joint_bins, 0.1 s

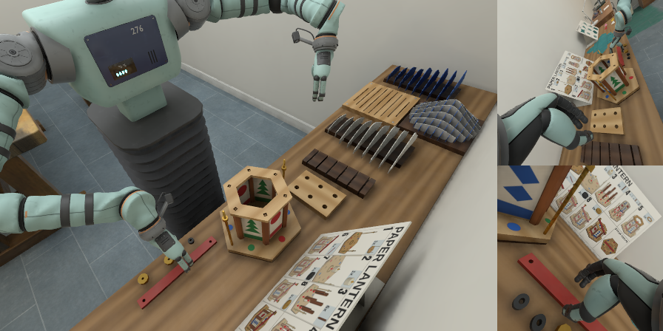R joints 48 56 -82 107 34 -67 107, 441 -208 42, -1 0 -100, 100 -1 -1, 40, tips 12 13 104, 20 66 106, 5 66 105. L joints 37 82 -30 105 120 -70 -5, 458 327 291, 0 0 -100, -64 76 0, 13, tips 13 -27 104, 18 -52 106, 4 -52 105. Torso joints 329. Base. Camera 785 -234 689, -51 44 -74, 70 71 -7

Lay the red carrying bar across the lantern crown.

125 124 128 124 122 128 129 126 128 128 128 128 128 128 128 128 128 128 128 128 128 128 128 128 41 128 128 128 128 128 128 128 128 128 128 128 128 128
